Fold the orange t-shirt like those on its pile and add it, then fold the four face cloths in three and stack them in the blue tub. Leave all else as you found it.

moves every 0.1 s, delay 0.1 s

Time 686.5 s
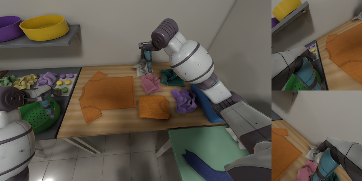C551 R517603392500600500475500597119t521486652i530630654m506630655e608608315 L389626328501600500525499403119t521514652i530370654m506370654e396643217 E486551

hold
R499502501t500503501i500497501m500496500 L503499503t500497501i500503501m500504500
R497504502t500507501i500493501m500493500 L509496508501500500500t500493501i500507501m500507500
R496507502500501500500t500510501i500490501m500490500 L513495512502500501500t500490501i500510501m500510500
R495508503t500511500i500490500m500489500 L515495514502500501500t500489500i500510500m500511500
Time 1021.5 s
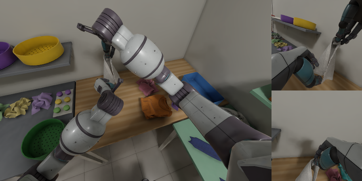C551 R460587388472595510517495598000t522556652i530575653m506570654e559606329 L460624364521566572592510463037t521471653i530414654m506413655e398644247 E493551

hold
hold
L503502502
L508504505
L512506508
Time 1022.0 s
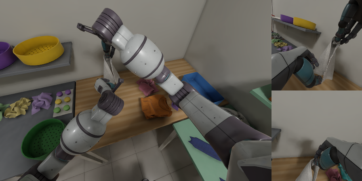C551 R460587388472595510517495598000t522556652i530575653m506570654e559606329 L462624365521566572593510463037t521471653i530414654m506413655e400645248 E493551

L513508511
L512510513
L511512514
L507512514e506501507
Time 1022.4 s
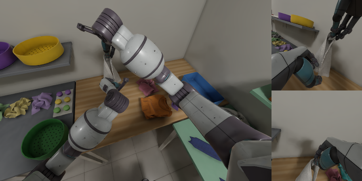C551 R460587388472595510517495598000t522556652i530575653m506570654e559606329 L467629370521566572593510463037t521471653i530414654m506413655e405646251 E493551

L503512514e503499506
L501510512e501499504
L500507509e501499503
L499504504
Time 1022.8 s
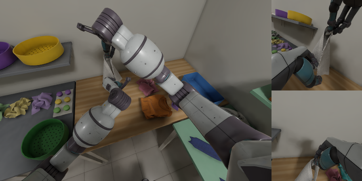C551 R460587388472595510517495598000t522556652i530575653m506570654e559606329 L468633375521566572593510463037t521471653i530414654m506413655e406646253 E493551

hold
L500500500
hold
hold
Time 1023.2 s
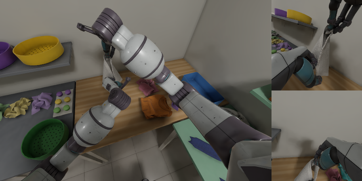C551 R460587388472595510517495598000t522556652i530575653m506570654e559606329 L468633375521566572593510463037t521471653i530414654m506413655e406646253 E493551

Lt500498500i500502500m500504499
Lt500496500i500504500m500506499
Lm500505500
Lt500496500i500504500m500504500
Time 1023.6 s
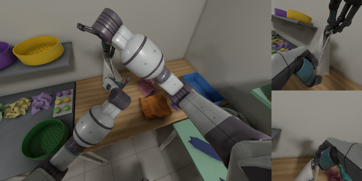C551 R460587388472595510517495598000t522556652i530575653m506570654e559606329 L468633375521566572593510463030t522468653i530417654m506419654e406646253 E493551

Lt500497500i500504500m500504500
Lt500497500i500504500m500505500
Lt500497500i500504500m500504500
Lt500496500i500504500m500504500
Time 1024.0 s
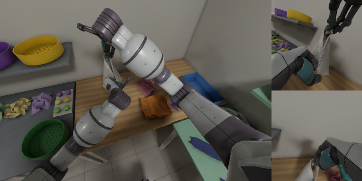C551 R460587388472595510517495598000t522556652i530575653m506570654e559606329 L468633375521566572593510463021t522464653i530422654m506424654e406646253 E493551

Li500504500m500505500
Lt499496500i500504500
Lt499496500i500504500m500505500
Lt500496500i500504500m500505500
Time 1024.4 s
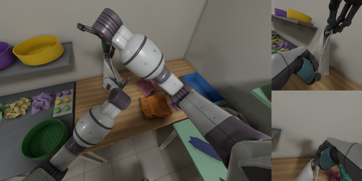C551 R460587388472595510517495598000t522556652i530575653m506570654e559606329 L468633375521566572593510463012t521460653i530426654m506429654e406646253 E493551

Lt500496500i500504500m500505500
Lt500496500i500505500m500505500
Lt500496500i500505500m500505500
Lt500496500i500505500m500505500
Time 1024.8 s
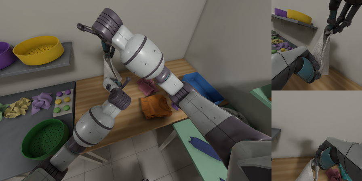C551 R460587388472595510517495598000t522556652i530575653m506570654e559606329 L468633375521566572593510463001t521455653i530432655m506435655e406646253 E493551

Lt500496500i500505500m500504500
Lt500495500i500506500
Lt500494500i500506499
Lt500493500
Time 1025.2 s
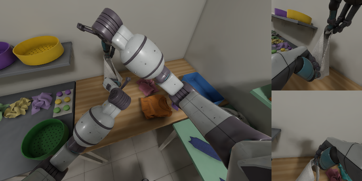C551 R460587388472595510517495598000t522556652i530575653m506570654e559606329 L468633375521566572593510463000t521454654i531434656m506439655e406646253 E493551

Lt501493498i499507498m500502499
Lt502480492i498516494m500506497
Lt504468486i498525490m501510495
Lt505462482i498528487m501510494
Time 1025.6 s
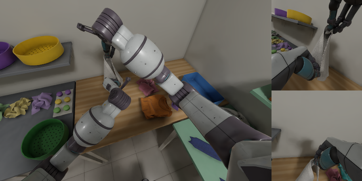C551 R460587388472595510517495598000t522556652i530575653m506570654e559606329 L468633375521566572593510463000t520451653i529435655m506442653e406646253 E493551

hold
hold
Lt506466484
Lt506466484
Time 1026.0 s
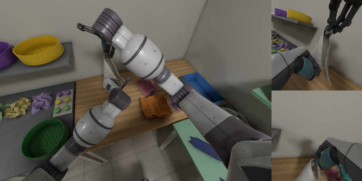C551 R460587388472595510517495598000t522556652i530575653m506570654e559606329 L468633375521566572593510463000t520448653i530440654m507441653e406646253 E493551

hold
hold
hold
hold
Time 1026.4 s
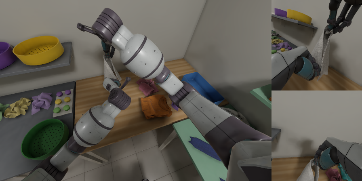C551 R460587388472595510517495598000t522556652i530575653m506570654e559606329 L468633375521566572593510463000t520448653i530440654m507441653e406646253 E493551

hold
hold
hold
hold
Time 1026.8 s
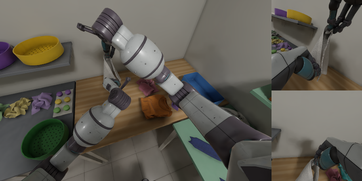C551 R460587388472595510517495598000t522556652i530575653m506570654e559606329 L468633375521566572593510463000t520448653i530440654m507441653e406646253 E493551

hold
hold
hold
hold
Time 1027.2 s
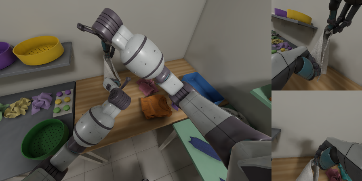C551 R460587388472595510517495598000t522556652i530575653m506570654e559606329 L468633375521566572593510463000t520448653i530440654m507441653e406646253 E493551

hold
hold
hold
hold
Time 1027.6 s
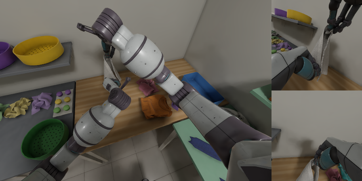C551 R460587388472595510517495598000t522556652i530575653m506570654e559606329 L468633375521566572593510463000t520448653i530440654m507441653e406646253 E493551

hold
hold
hold
hold
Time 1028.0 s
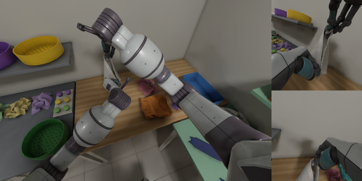C551 R460587388472595510517495598000t522556652i530575653m506570654e559606329 L468633375521566572593510463000t520448653i530440654m507441653e406646253 E493551

hold
hold
hold
hold
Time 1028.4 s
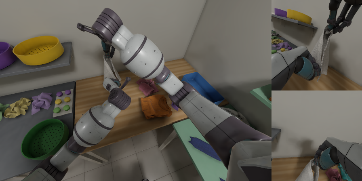C551 R460587388472595510517495598000t522556652i530575653m506570654e559606329 L468633375521566572593510463000t520448653i530440654m507441653e406646253 E493551

hold
hold
hold
hold
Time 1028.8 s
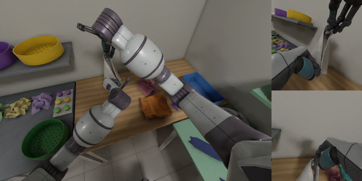C551 R460587388472595510517495598000t522556652i530575653m506570654e559606329 L468633375521566572593510463000t520448653i530440654m507441653e406646253 E493551

L497496497t505472487i498517492m500506496
L494492493t503496497i500498499m499490501
L493489488t502518500i501476501m499478502
L494486485t502523501i498473500m499475501
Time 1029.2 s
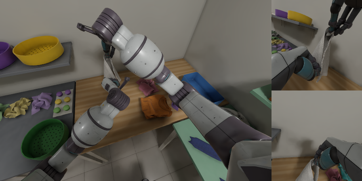C551 R460587388472595510517495598000t522556652i530575653m506570654e559606329 L466630373522566572592510463000t521450651i531434654m506432654e404646251 E493551

L499486484t501525502m500484500e496499497
L504488484i498488500m500488500e500500499
L507491486e503502499
L506494489i500498500e504502499
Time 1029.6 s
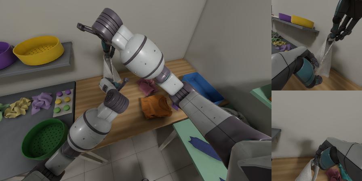C551 R460587388472595510517495598000t522556652i530575653m506570654e559606329 L467625366521566572592510463043t522474653i530410655m506411655e404646250 E493551

L503497494e502501499
L501500498e501500500
hold
hold
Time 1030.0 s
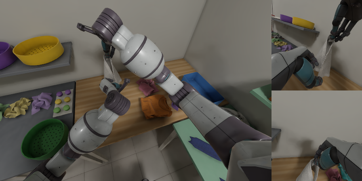C551 R460587388472595510517495598000t522556652i530575653m506570654e559606329 L467624364521566572593510463045t522475653i530410655m506410655e404646250 E493551

hold
hold
hold
hold
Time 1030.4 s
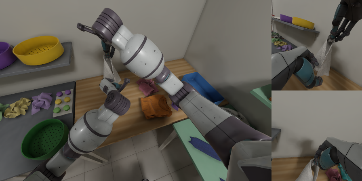C551 R460587388472595510517495598000t522556652i530575653m506570654e559606329 L467624364521566572593510463045t522475653i530410655m506410655e404646250 E493551

hold
hold
hold
hold
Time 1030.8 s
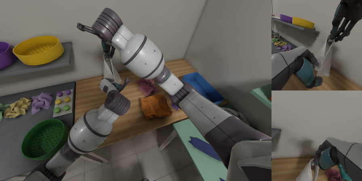C551 R460587388472595510517495598000t522556652i530575653m506570654e559606329 L467624364521566572593510463045t522475653i530410655m506410655e404646250 E493551

hold
hold
hold
hold
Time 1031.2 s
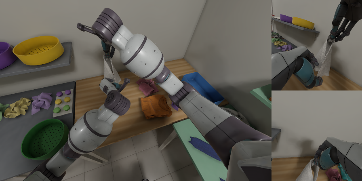C551 R460587388472595510517495598000t522556652i530575653m506570654e559606329 L467624364521566572593510463045t522475653i530410655m506410655e404646250 E493551

hold
hold
hold
hold
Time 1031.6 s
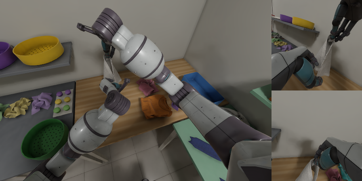C551 R460587388472595510517495598000t522556652i530575653m506570654e559606329 L467624364521566572593510463045t522475653i530410655m506410655e404646250 E493551

hold
hold
hold
hold
